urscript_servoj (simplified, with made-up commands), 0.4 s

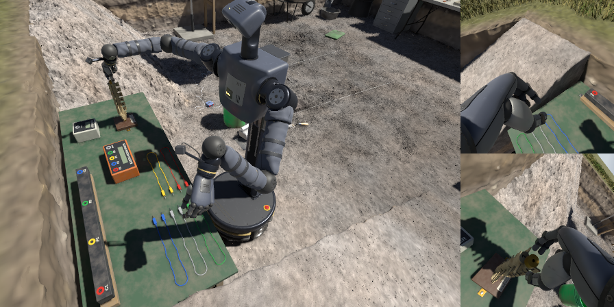R joints 58 80 -53 80 47 -94 88, 455 -682 1061, 0 1 -100, -4 -100 -1, 41, tips 14 19 125, 24 75 125, 7 75 126, -10 41 63, -22 39 57. L joints 41 28 -8 110 9 -108 77, 607 331 1128, 44 -26 -86, -46 -89 3, 8, tips 15 -30 124, 16 -63 125, 6 -44 74, -10 -40 66, -21 -39 60. Torso joints 761. Base. Camera 783 727 1831, -46 -51 -72, -77 64 4
right: servoj([1.0119, 1.4033, -0.9186, 1.4034, 0.8253, -1.6439, 1.5273])
right: rq_move(145)
right: set_thumb([0.014, 0.019, 0.125])
right: set_index([0.024, 0.075, 0.125])
right: set_middle([0.007, 0.075, 0.126])
right: set_ring([-0.010, 0.041, 0.063])
right: set_little([-0.022, 0.039, 0.057])
left: servoj([0.7184, 0.4803, -0.1467, 1.9273, 0.1515, -1.8894, 1.3504])
left: rq_move(233)
left: set_thumb([0.015, -0.030, 0.124])
left: set_index([0.016, -0.063, 0.125])
left: set_middle([0.006, -0.044, 0.074])
left: set_ring([-0.010, -0.040, 0.066])
left: set_little([-0.021, -0.039, 0.060])
set_torso([0.761])
set_base([0.000, 0.000, 0.0000])

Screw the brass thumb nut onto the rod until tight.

right: servoj([1.0332, 1.4756, -0.8834, 1.4873, 0.8636, -1.7080, 1.5082])
right: rq_move(138)
right: set_thumb([0.014, 0.017, 0.125])
right: set_index([0.023, 0.076, 0.125])
right: set_middle([0.006, 0.077, 0.126])
right: set_ring([-0.010, 0.041, 0.065])
right: set_little([-0.022, 0.040, 0.058])
left: servoj([0.7172, 0.4809, -0.1456, 1.9317, 0.1519, -1.8919, 1.3510])
left: set_thumb([0.015, -0.031, 0.124])
left: set_index([0.015, -0.063, 0.125])
left: set_ring([-0.010, -0.041, 0.066])
left: set_little([-0.021, -0.039, 0.059])
set_base([0.000, 0.000, 0.0007])
